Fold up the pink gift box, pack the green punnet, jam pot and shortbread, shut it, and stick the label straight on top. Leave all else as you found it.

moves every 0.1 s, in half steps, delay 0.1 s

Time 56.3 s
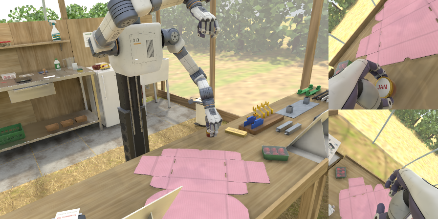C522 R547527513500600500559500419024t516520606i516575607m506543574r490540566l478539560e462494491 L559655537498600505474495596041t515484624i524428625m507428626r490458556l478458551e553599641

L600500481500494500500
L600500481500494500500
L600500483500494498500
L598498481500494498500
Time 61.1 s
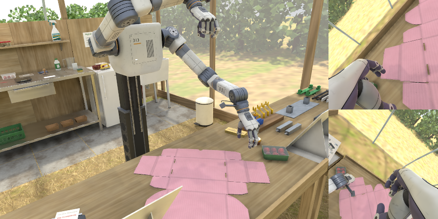C522 R547527513500600500559500419024t516520606i516575607m506543574r490540566l478539560e462494491 L588646493497600507463492593075t515498624i524408625m507408625r490460566l479461560e561590592

L455492447
L481498481
hold
hold
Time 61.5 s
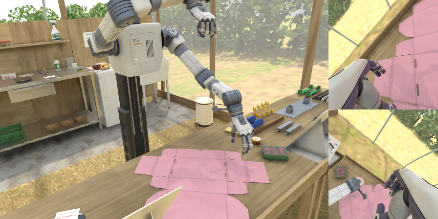C522 R547527512500600500559500419024t516520606i516575607m506543574r490540566l478539560e462494491 L578645482497600508463491593075t515498624i524408625m507408625r490460566l479461560e555589582

hold
Li499500500
Lt500501500i498498500m499506499
Lt500506500i496493500m498526491
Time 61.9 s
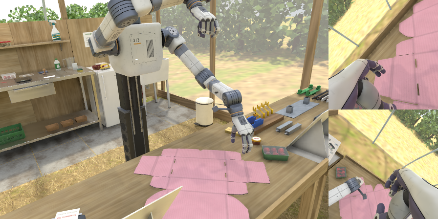C522 R547527513500600500559500420024t516520606i516575607m506543574r490540566l478539560e462494491 L579645482497600508463492593075t515498624i524408625m507408625r490460566l479461560e555589582

Lt500510499i494489499m498540473
Lt500512498i493489498m500536459
Lt500508499m504521462
Lm502507481
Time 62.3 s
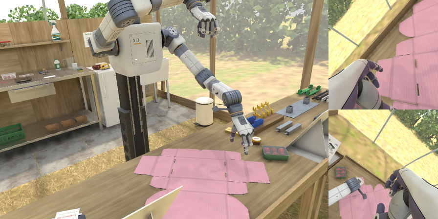C522 R547527513500600500559500419024t516520606i516575607m506543574r490540566l478539560e462494491 L579645482497600508463492593070t515508624i517397624m505449597r490460566l479461560e555589582

Lt500501500m500502493
Lm500501496
hold
hold
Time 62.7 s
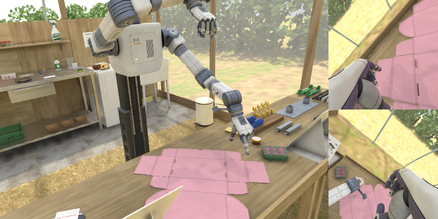C522 R547527513500600500559500419024t516520606i516575607m506543574r490540566l478539560e462494491 L579645482497600508463492593072t515512623i515394623m506456577r490460566l479461560e555589582

hold
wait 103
L502500500
L504500502 B500500499
L506500504500498500500 B500500498
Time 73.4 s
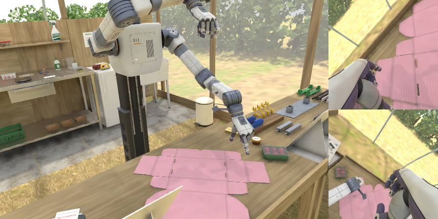C522 R547527513500600500559500419024t516520606i516575607m506543574r490540566l478539560e462494491 L579645482497600508463492593072t515512623i515394623m507457574r490460566l479461560e555589582

L506500508 B500500496
L508500510500498500500 B500500495
L510500512500498500500 B500500493
L512500514500496500500 B500500492
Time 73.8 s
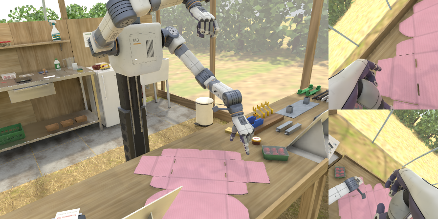C522 R546527512500600500558500419024t516520606i516575607m506543574r490540566l478539560e461494491 L579645482497600508463492593072t515512623i515394623m507457574r490460566l479461560e556589582

L514500516 B500500491
L519500519500496500500 B500500490
L521500521502496500500 B500499489
L523500525500494500500e517500522 B500499488
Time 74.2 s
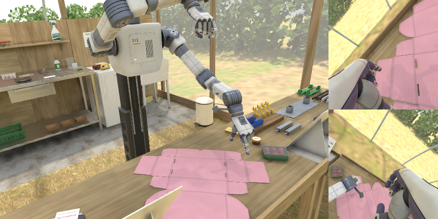C522 R544527509500600500556500417024t516520606i516575607m506543574r490540566l478539560e458494490 L579645482497600508463492593072t515512623i515394623m507457574r490460566l479461560e557590582

L523500525500494500500 B500500487
L525500529500494500500 B500500485
L527500529500494500500 B500500484
L531502533500492500500 B500500483
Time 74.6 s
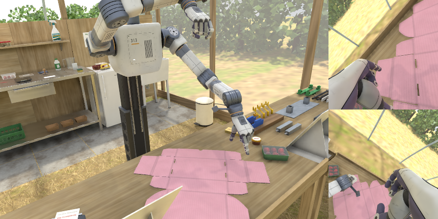C522 R540527505500600500553500415024t516520606i516575607m506543574r490540566l478539560e453494490 L579645482497600508463492593072t515512623i515394623m507457574r490460566l479461560e559590582

L529500531500492500500 B500500482
L531500535500492500500 B500499481
L533500537500492500500 B500499481
L537500539500492500500 B500500480
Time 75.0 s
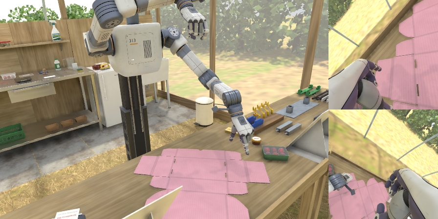C522 R534527500500600500548500412024t516520606i516575607m506543574r490540566l478539560e447494490 L578645482497600508463492593072t515512623i515394623m507457574r490460566l479461560e560591583

L537498539500492500500 B500500479
L537502541500492500500 B500500478
L539500543500490500500 B500500478
L539500543500490500500 B500500477
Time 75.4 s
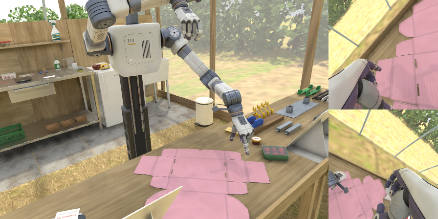C522 R528527495500600500542500409024t516520606i516575607m506543574r490540566l478539560e440494490 L578645482497600508463492593072t515512623i515394623m507457574r490460566l479461560e563591583

L541500545500490500500 B500499476
L541500547502490500500 B500499476
L541500547502490500500 B500499476
L543500547500490500500 B500500475
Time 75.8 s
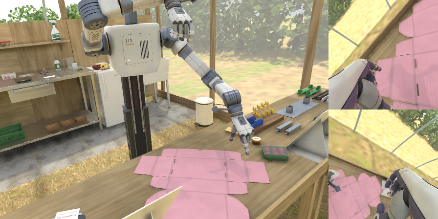C522 R520527490500600500536500407024t516520606i516575607m506543574r490540566l478539560e432494491 L578645482497600508463491593072t515512623i515394623m507457574r490460566l479461560e565591583

L545500547500490500500 B500500475
L545500549500490502500 B500500475
L543500549500490500500e525488545 B500499475
L543500549500488500500 B500499474
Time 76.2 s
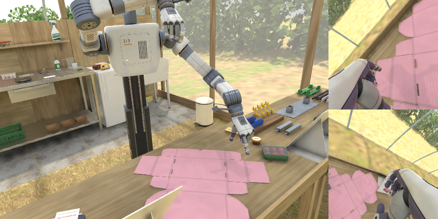C522 R512527485500600500529500404024t516520606i516575607m506543574r490540566l478539560e424494493 L579645482497600508464491593072t515512623i515394623m507457574r490460566l479461560e568590583

L543500547500488500500 B500500474
L543500549500490500500 B500500474
L543502549500490500500 B500500475
L543500549500490500500 B501499475
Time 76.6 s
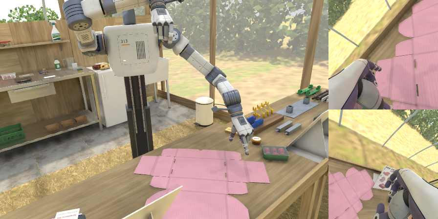C522 R502527481500600500521500402024t516520606i516575607m506543574r490540566l478539560e416494495 L578645482497600508464492593072t515512623i515394623m507457574r490460566l479461560e571588583

L543500547500490500500 B501499476
L543500545500490500500 B500500476
L541500545500490500500 B500500476
L541500547500490500500 B500500476
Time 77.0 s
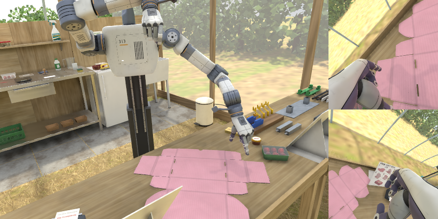C522 R493527477500600500514500401024t516520606i516575607m506543574r490540566l478539560e408494498 L578645482497600508464492593072t515512623i515394623m507457574r490460566l479461560e574584583

L541500545500490500500 B500499477
L539500543502490500500 B500500477
L535500541500490500500 B500500478
L537500539500492500500 B500500478
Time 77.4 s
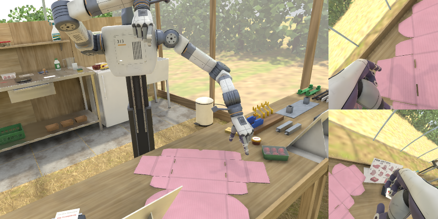C522 R484527475500600500507500400024t516520606i516575607m506543574r490540566l478539560e401494501 L578645482497600508463491593072t515512623i515394623m507457574r490460566l479461560e576581582

L535500539500492500500 B501499480
L535498537500492500500 B500499480
L533500535500492500500 B500500482
L531500535500492500500 B500500482
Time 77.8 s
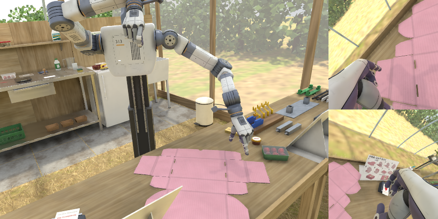C522 R477527472500600500501500400024t516520606i516575607m506543574r490540566l478539560e395494504 L578645481497600508464492593072t515512623i515394623m507457574r490460566l479461560e578576581

L531500531500492500500 B500500483
L527502531500494500500e515474520 B501500484
L527500527500494500500 B500500485
L525500525500494500500 B500499486
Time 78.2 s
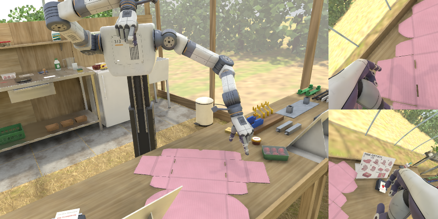C522 R470527471500600500496500400024t516520606i516575607m506543574r490540566l478539560e390494507 L578645481497600508464492593072t515512623i515394623m507457574r490460566l479461560e580571580

L521500523 B500500487
L519500521502496500500 B500500489
L519500519502496500500 B500500490
L516500518500496500500 B500500491
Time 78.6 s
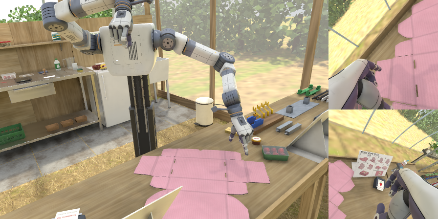C522 R465527471500600500493500400024t516520606i516575607m506543574r490540566l478539560e386494509 L578645481497600508464491593072t515512623i515394623m507457574r490460566l479461560e581567578

L514502514500496500500 B500500492
L510500512 B500500494
L510498510500498500500 B500500495
L506500508 B500500496
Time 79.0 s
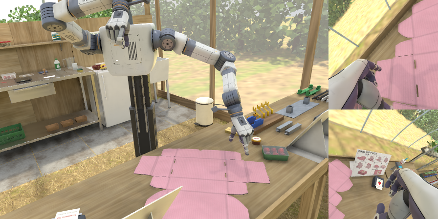C522 R463527470500600500491500400024t516520606i516575607m506543574r490540566l478539560e384494511 L578645481497600508464491593072t515512623i515394623m507457574r490460566l479461560e582565577

L504500504 B500500497
L502500502
L502500502
hold
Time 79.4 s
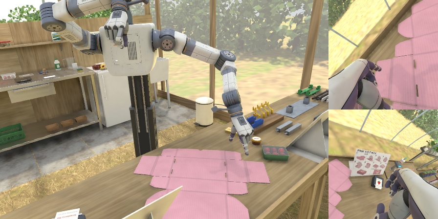C522 R462527470500600500490500401024t516520606i516575607m506543574r490540566l478539560e384494511 L578645481497600508464491593072t515512623i515394623m507457574r490460566l479461560e582564577

hold
hold
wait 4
L507514462502504500500t500498501i500504502e479544475
L510530424504508502500t500489501i500518499e460572437
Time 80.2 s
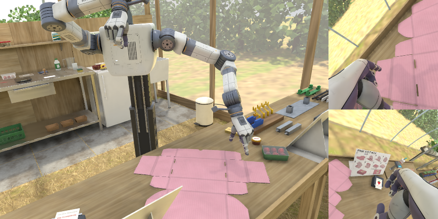C522 R462527470500600500490500401024t516520606i516575607m506543574r490540566l478539560e384494511 L578645481497600508464491593072t515512623i515394624m507457574r490460566l479461560e582564577

L509540396506510504500t500488501i500515500
L511542392506510502500t500487501i500510497
L511542388506510500500i500511485
L511538394506510500500i501512484
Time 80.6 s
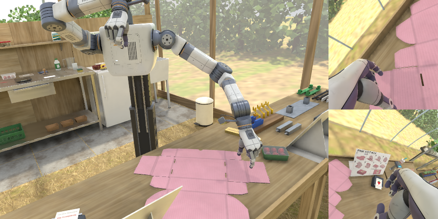C522 R462527470500600500490500401024t516520606i516575607m506543574r490540566l478539560e384494511 L581653461496599513471486595048t515497627i515412623m507457574r490460566l479461560e573577560

L506524426t500500497i501510487
L503510468t500496493i500502496
L502504496t500490485i500502499
L502500502498500500500t500489484
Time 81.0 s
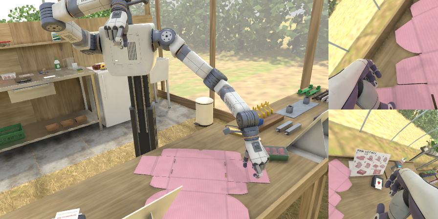C522 R462527470500600500490500401024t516520606i516575607m506543574r490540566l478539560e384494511 L582657449496599516475484595037t516493621i516424608m507457574r490460566l479461560e562581542

Lt501490488
Lt500501503i501503500m500500499
Lt500502501i500501500m499500500
Lt500498498
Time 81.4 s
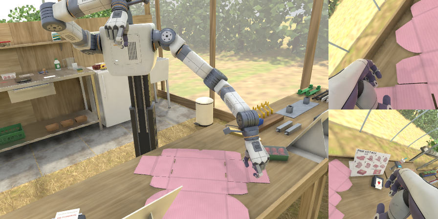C522 R462527470500600500490500401024t516520606i516575607m506543574r490540566l478539560e384494511 L582657449496599515475484595028t516484611i517426607m506457574r490460566l479461560e562582542

R504504502502500498500 Lt500493494i500502499m500500499r500500499l500499499
R512514504506502492500e500506498 Lt501493496i501504499m501500497r500500497l501500497
R520528507512506484500e500510496 Lt500500499i500499500m501500500r500500501l501500500
R530540509517508478500e500514494 Lt500502500l500500501
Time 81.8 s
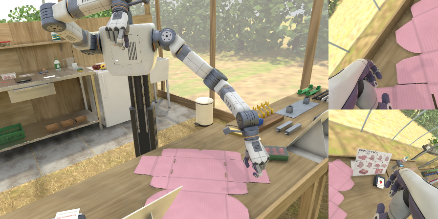C522 R463529471504600503489503401024t516520606i516575607m506543574r490540566l478539560e384495511 L582657449496599515475485595020t516478606i517429607m506457572r490460564l479461558e562582542

R538550515525512471500e500518492 Lm500500502r500500502
R549558521531516463500e500524490
R557564526539524457500e500530488
R563566530547530453500e502536486
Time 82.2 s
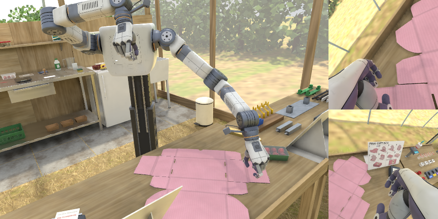C522 R473539475526595519482524405024t516520606i516575607m506543574r490540566l478539560e384498510 L582657449496599515475484595024t516481606i517426607m507457574r490460566l479461559e562582542

R567564534555538450500e500538486
R571562538563548446500e500542486
R573554536571556448500e498544488
R573550532581566448500e498550488
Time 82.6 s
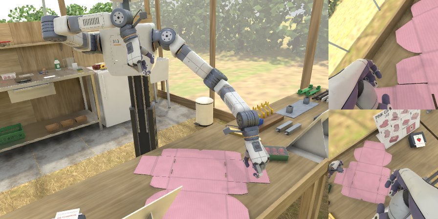C522 R488551483564566539474566430024t516520606i516575607m506543574r490540566l478539560e384506507 L582657449496599515475484595024t516481606i517426607m507457574r490460566l479461559e562581542

R571544520591574451500e500554488
R564544506601582453500e502558488
R556542490607588459500e502560490
R545550475615594465500e502564492
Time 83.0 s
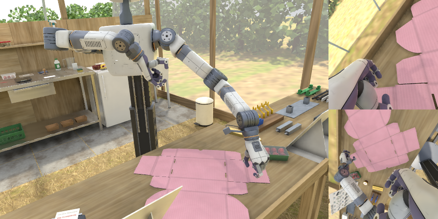C522 R503558486596518522482598499024t516520606i516575607m506543574r490540566l478539560e385516504 L582657449496599515475484595024t516481606i517426607m507457574r490460566l479461559e562581542

R533560459621598469500e502564494
R519576447625600475500e500564496
R502594442627602478500e500560500
R486614442628602480500
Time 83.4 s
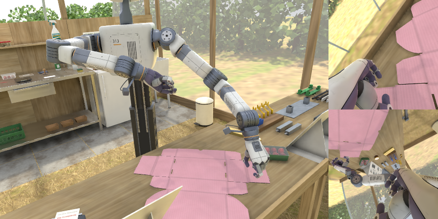C522 R509571475592506460527563572024t516520606i516575607m506543574r490540566l478539560e385528503 L582657449496599515475484595024t516481606i517426607m507457574r490460566l479461559e562581542

R470628445626604483500
R455646455622604487500
R443652468616604489500
R433658482610604489500
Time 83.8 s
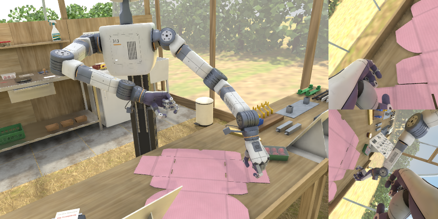C522 R501599463550551430583495556024t516520606i516575607m506543574r490540566l478539560e386541504 L582657449496599515475484595024t516481606i517426607m507457574r490460566l479461559e562581542

R428654492600604491500e504554510
R422644500592604493500e506548510
R422624504578602496500e508540510
R424606508566596498500e508536510
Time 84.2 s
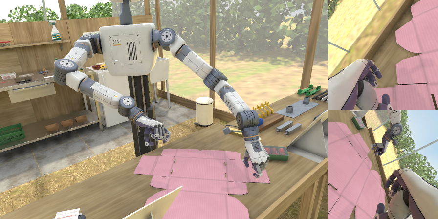C522 R485631463512591459594477475024t516520606i516575607m506543574r490540566l478539560e386552506 L582657449496599515475484595024t516481606i517426607m507457574r490460566l479461559e562582542

R430590512556588500500e508532510
R438574514548578503500e510526508
R446560515538568503500e508524508
R456548517530556505500e510518506
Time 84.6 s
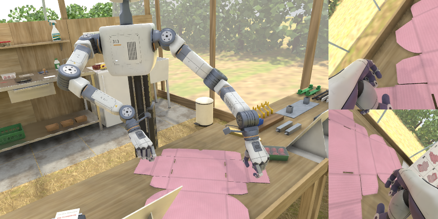C522 R471649467497600495561498421024t516520606i516575607m506543574r490540566l478539560e388559508 L582657449496599515475484595024t516481606i517426607m507457574r490460566l479461559e562582542

R465538519526546505500e508514506
R472528517520536503500e506510504
R480520513512524504500e504506502
R490510506506512502500 L500500500
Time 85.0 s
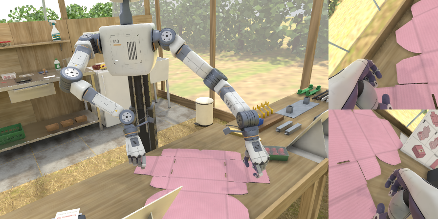C522 R464656471496599513534513407024t516520606i516575607m506543574r490540566l478539560e389562509 L582657449496599515475484595024t516481606i517426607m507457574r490460566l479461559e562581542

hold
R500500500500502500500
hold
hold
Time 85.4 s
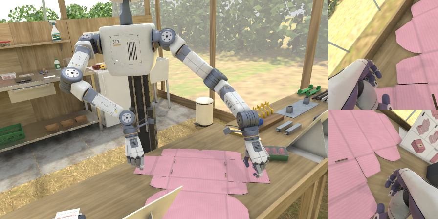C522 R463657471495599515531515406024t516520606i516575607m506543574r490540566l478539560e389563509 L582657449496599515475484595024t516481606i517426607m507457574r490460566l479461559e562582542

R500504500 L500506500
R500532502 L500532502
R500560506 L500560506
R500568510e513560530 L500568508
